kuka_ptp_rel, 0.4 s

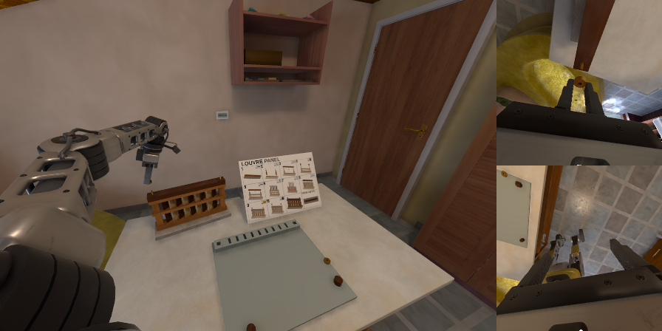R joints 123 58 -87 120 -59 107 -113, 320 -220 411, 0 0 -100, 0 -100 0, 110. L joints 114 76 -119 44 -100 101 -60, 299 712 266, -31 15 -94, -42 -91 0, 21. Torso joints 477. Base. Head 39 25. Camera 112 58 584, 70 57 -42, 63 -78 0

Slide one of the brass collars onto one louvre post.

R: PTP_REL {A1 0.00, A2 -0.08, A3 -0.01, A4 -0.04, A5 0.00, A6 -0.01, A7 0.03}
L: PTP_REL {A1 -1.55, A2 -0.02, A3 0.01, A4 -0.19, A5 0.93, A6 -1.17, A7 0.44}
L: GRIP(15.4)
